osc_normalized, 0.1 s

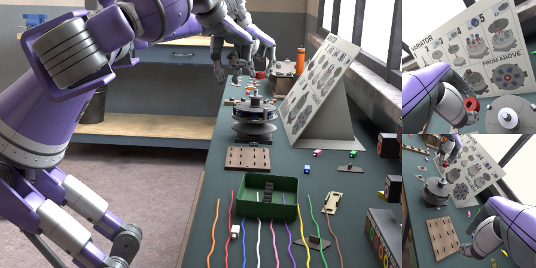R 432 -223 212, 0 0 -100, 77 64 0, 10, tips 15 29 125, 15 65 125, 7 43 74, -10 40 66. L 513 81 174, 0 0 -100, -89 -45 0, 22, tips 15 -26 124, 24 -63 126, 7 -64 125, -10 -42 56. Base. Camera 448 -1292 400, -7 96 -29, 100 7 2

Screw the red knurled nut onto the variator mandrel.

[0.000, 0.000, 0.000, 0.000, 0.000, 0.000, 0.79, 0.000, 0.000, 0.000, 0.000, 0.000, 0.000, 0.000, 0.000, 0.000, 0.000, 0.000, 0.000, -0.020, -0.092, -0.013, 0.003, 0.000, 0.102, 0.85, 0.000, 0.000, 0.000, 0.000, 0.000, 0.000, 0.000, 0.000, 0.000, 0.000, 0.000, 0.000, 0.000, 0.000, 0.000]
